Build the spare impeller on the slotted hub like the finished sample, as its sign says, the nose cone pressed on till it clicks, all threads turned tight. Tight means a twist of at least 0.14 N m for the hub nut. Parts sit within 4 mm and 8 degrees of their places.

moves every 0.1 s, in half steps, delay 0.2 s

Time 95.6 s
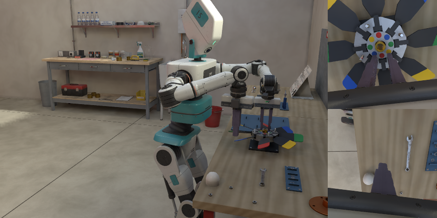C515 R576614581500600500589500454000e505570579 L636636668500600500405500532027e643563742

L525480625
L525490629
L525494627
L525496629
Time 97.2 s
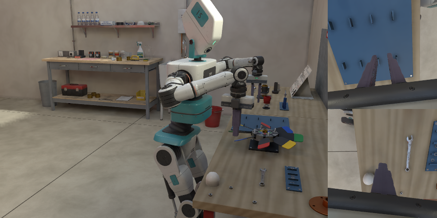C515 R576614581500600500589500454000e504570579 L648624771500600499405500532027e606570832

L463500599e405518523
L471500574e429496513
L485500539e462492507
L495500512
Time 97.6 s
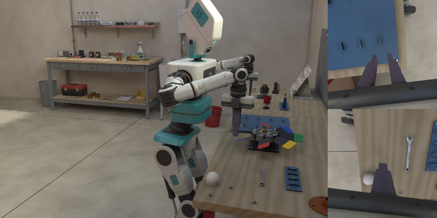C515 R576614581500600500589500454000e505570579 L641624796500600499405501532027e583577840

hold
hold
hold
B498500495
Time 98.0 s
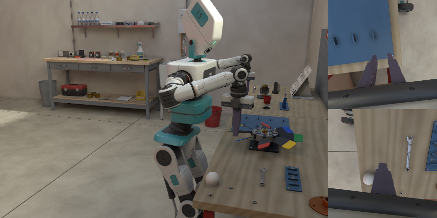C515 R576614581500600500589500454000e505571579 L638624801500600500405500532027e578576841

B496500485
B494500474
R498500498 B492500464
L502500498 B490500455
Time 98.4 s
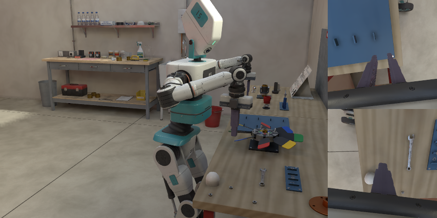C515 R573614580500600500588500452000e501571580 L639624799500600500406500533027e580576840

R498500500 B488501447
R498500500 L500500500500502500500 B487501439
L500500500 B485501433
R498500500 B484501428
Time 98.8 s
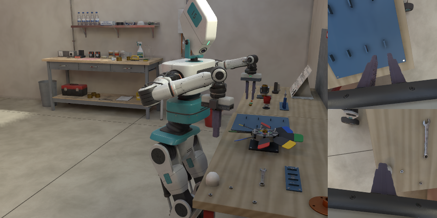C515 R550614578500600500581500441000e480571587 L646624785500600500411500546027e592575834

B483501425
B483501422
B483501422
B483502423
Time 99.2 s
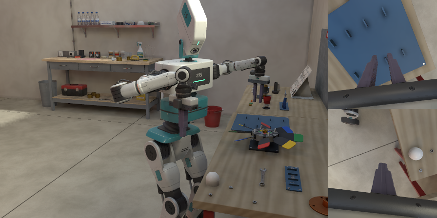C515 R514614581500600500566500425000e447571605 L653624763500600500424500565027e611575822

B483502425
B484501429
B486501434
B487501440
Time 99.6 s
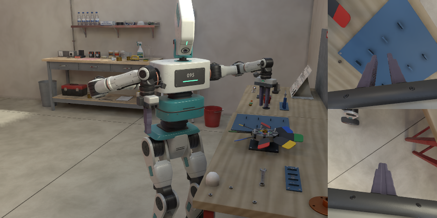C515 R476614593500600500546500411000e417571633 L654624737500600500441500581027e628575804

B488500448
B490500457
B493500466
R502500498 L502500500 B495500475
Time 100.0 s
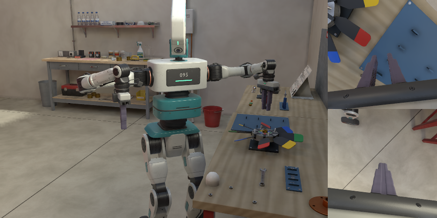C515 R449614608500600500529500404000e398571658 L651624717500600500457500590027e637575788

R504500498 L502500502 B497500486
B501500494
B508500493
L500502498500498500500 B518500484
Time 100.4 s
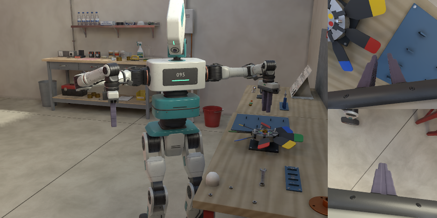C515 R439614616500600500521500402000e392571670 L648623708500600500464500593027e640575780

B530500473
L500500496 B540499463
B548498455
B555497449
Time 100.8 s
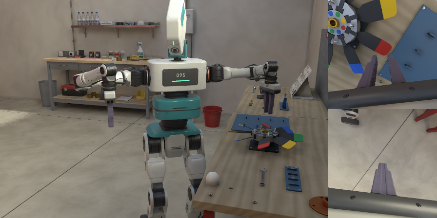C515 R435614613500600500516500401000e391571668 L648623695500600500468500595027e644576767

R498502500 L500500498500502500500 B560497444
B564496441
B565496439
R498500500 L498500500 B565496440
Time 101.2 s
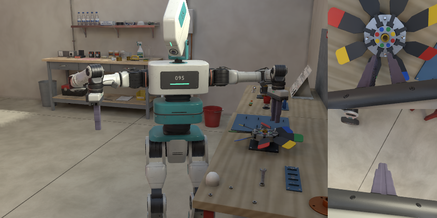C515 R420614603500600500501500400000e385571665 L644623651500600500483500599027e650575724

B563497442
B559497446
B552497451
B545498457
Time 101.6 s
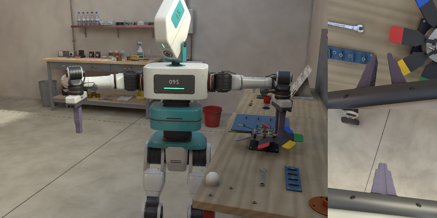C515 R401614594500600500483500401000e378571661 L629624600500600500502500600027e649575670

B536499465
R502498500 L502500502 B527499475
B516500485
R502500500 L502498504
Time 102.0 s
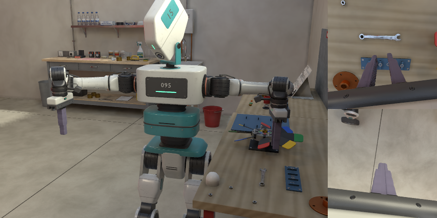C515 R386614590500600500470500405000e372571660 L613624565500600500516500599027e642575632

hold
R502498502
L498500500500498500500
hold
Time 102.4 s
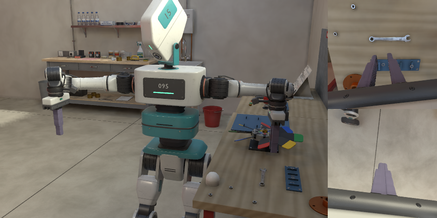C515 R383614589500600500467500406000e371571659 L610624559500600500518500598027e640575625

L500500500500500500500
hold
hold
L517508479500496500540e501484492
L535516455500490500540e500478476
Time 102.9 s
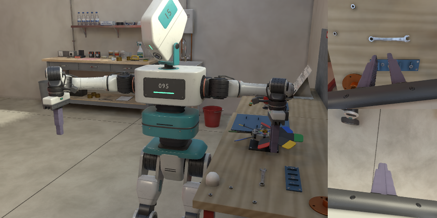C515 R383614589500600500467500406000e371571659 L610624560500600500517500598027e641575625

L551522432500484500540
L564528415500482500540
L574532407500480500524
L575534403498478498500
